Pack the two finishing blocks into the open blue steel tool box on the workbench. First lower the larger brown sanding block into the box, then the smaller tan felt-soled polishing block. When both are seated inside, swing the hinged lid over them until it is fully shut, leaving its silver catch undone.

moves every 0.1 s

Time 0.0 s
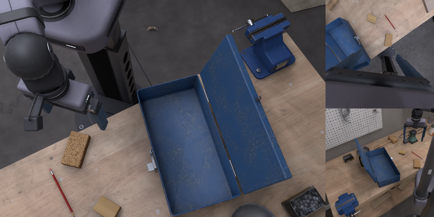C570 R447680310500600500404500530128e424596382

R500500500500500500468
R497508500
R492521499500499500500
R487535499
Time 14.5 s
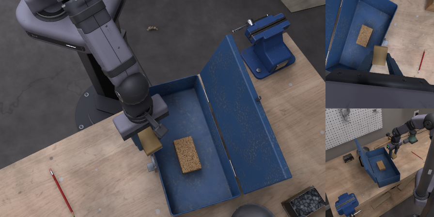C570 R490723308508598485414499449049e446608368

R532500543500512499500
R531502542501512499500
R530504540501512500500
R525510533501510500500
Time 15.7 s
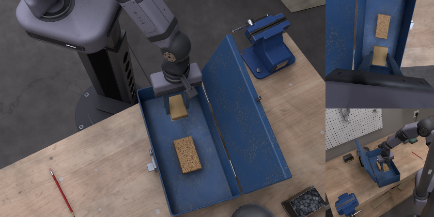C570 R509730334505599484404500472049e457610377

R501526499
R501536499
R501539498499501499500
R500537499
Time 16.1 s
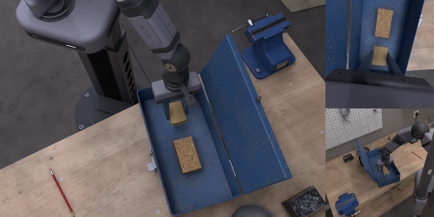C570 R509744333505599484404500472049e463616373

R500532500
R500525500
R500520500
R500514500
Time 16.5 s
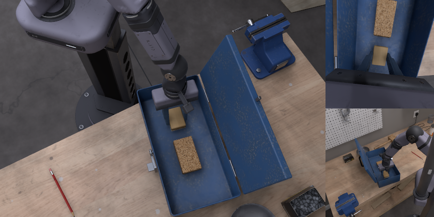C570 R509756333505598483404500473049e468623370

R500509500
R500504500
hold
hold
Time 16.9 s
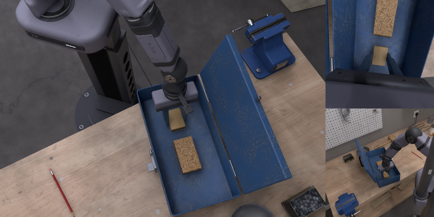C570 R509757333505598483404500472049e469625370

R500500500
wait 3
R500500500500500500523
hold
hold
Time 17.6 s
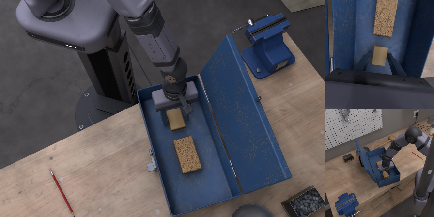C570 R509757333505598483404500472073e469625370

hold
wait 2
R500489500
R500476500
R501463500
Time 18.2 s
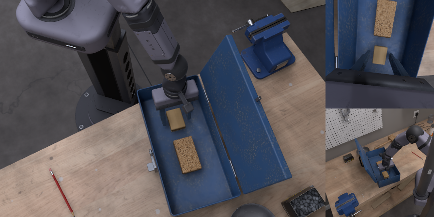C570 R509752333505598483404500473072e467621371

R503454499500500499500
R507449497500500497500
R509450495500500495500
R513451493500500495500
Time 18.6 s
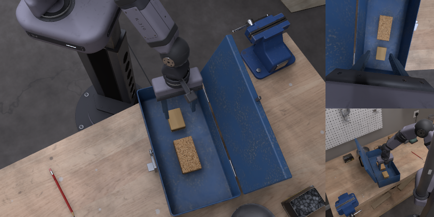C570 R512732332510598483404505473072e458611376

R517451491499500495500
R520452490499500495500
R521454489500500495500
R521454488500500495500
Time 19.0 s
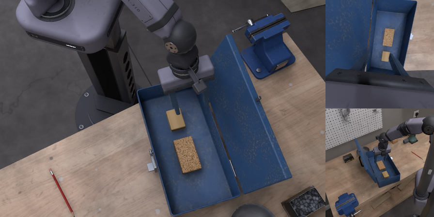C570 R520711328517597482405512473072e452606379

R521454488499500495500
R522453489499500494500
R522454489500500495500
R523459491500500496500
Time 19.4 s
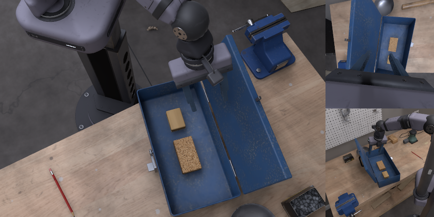C570 R528693324524595481406518472072e451605380

R524465493
R527471498
R530479502
R533488506
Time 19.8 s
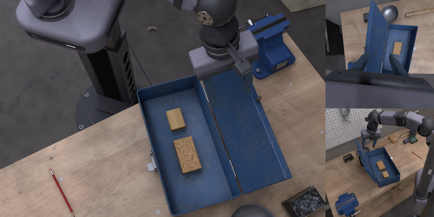C570 R539678322526595481406521472072e458610377

R534496506
R530509503
R524521499
R517527496
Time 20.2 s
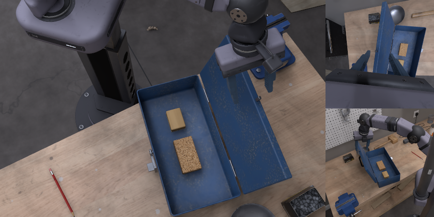C570 R553681324526595481406520472072e468621375

R511526495
R507520496
R504513497
hold
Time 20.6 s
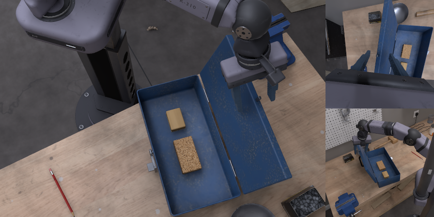C570 R557690322526595481406521472072e471625373

R500501499
hold
hold
R501502500500501500463
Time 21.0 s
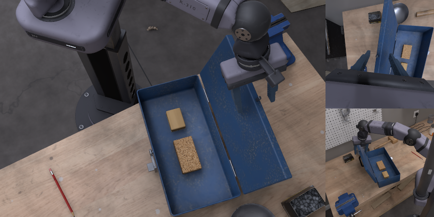C570 R557690322526595481406521473070e471625373

R501502499500501500462
R497500498500500499500
R491498497501499498500
R482496496503499497500
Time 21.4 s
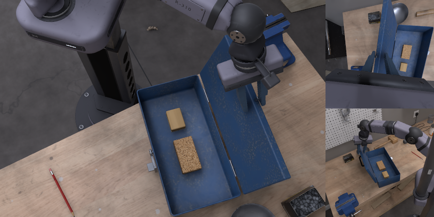C570 R555690321528594481406522473034e469623373

R474494494504500496500
R466495492505500494500
R461497490506499493500
R457501489507498492500
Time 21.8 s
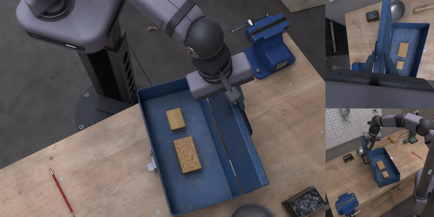C570 R540688317537592490410534474034e456612373

R457505488507498492500
R457510488506498493500
R458513489506498493507
R460517490507498492500
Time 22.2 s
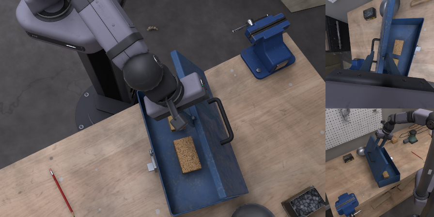C570 R521693312549587500415547475041e444606371

R462522490507498492506
R464527491506498492500
R467530492506497492500
R471532493505497493500
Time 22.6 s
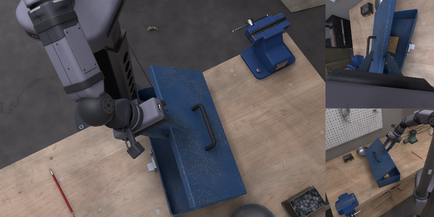C570 R506705308559580510423559478048e437608363

R475534493505498493500
R479533494504498494500
R483531496504498495500
R487527497503498495500
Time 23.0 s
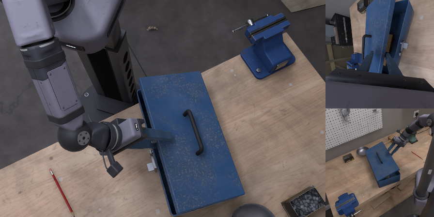C570 R497719306565574517429568480048e434616351

R490524498503498496500
R492519498502499497500
R494515498
R496511498
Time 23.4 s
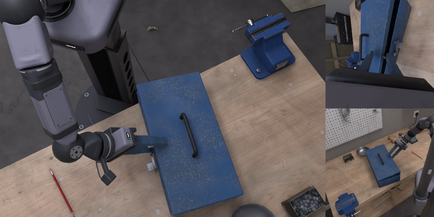C570 R494726305568570520432571480048e432623345

R497508499
R498506500
R499505500
R500503500
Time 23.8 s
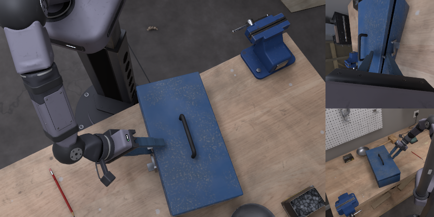C570 R493730305568571519432571480048e432625344

R500502500
R500503500
R500503500
R500503500
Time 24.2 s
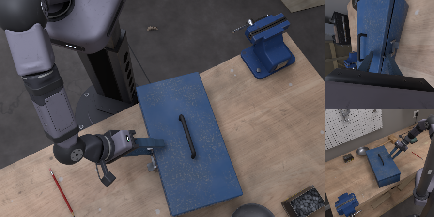C570 R493731304568571519432571480048e432626343

R500503500
R500503500
R500503500
R500503500
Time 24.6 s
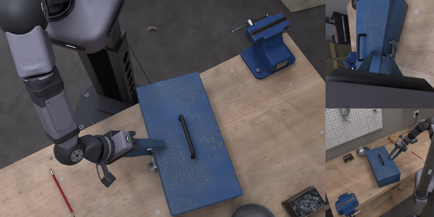C570 R493732304568571519432571480048e432627342

R500503501
hold
R500501500
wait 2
R492493498500500500532
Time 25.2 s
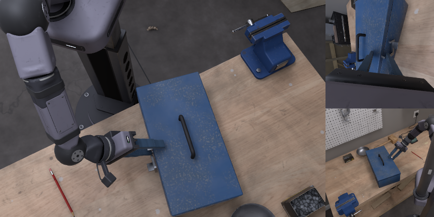C570 R493733304568571519432571480048e432627342

R483484496500500501500
R477473495499500504500
R477466495498500507500
R482463495498500508500
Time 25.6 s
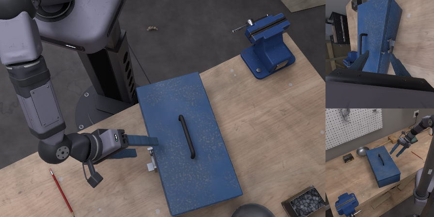C570 R485723302564575518428567479080e428620347

R488466497499499507500
R492474497499499505500
R495483498
R498492500500500501500
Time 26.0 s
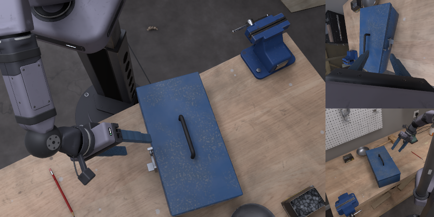C570 R481711301558580516424561478080e427613353

hold
R500500500
hold
hold
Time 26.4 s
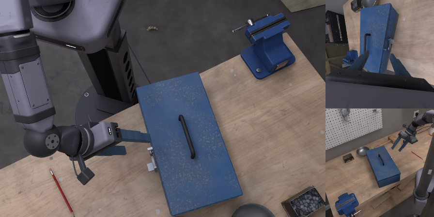C570 R481710301558580516423560478080e427613353

hold
hold
hold
hold
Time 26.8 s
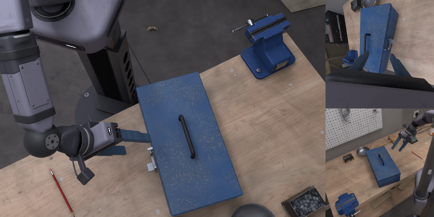C570 R481710301558580517423560478080e427613353

hold
hold
hold
hold
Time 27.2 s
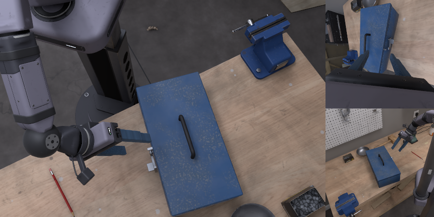C570 R481710301558580517423560478080e427613353

done
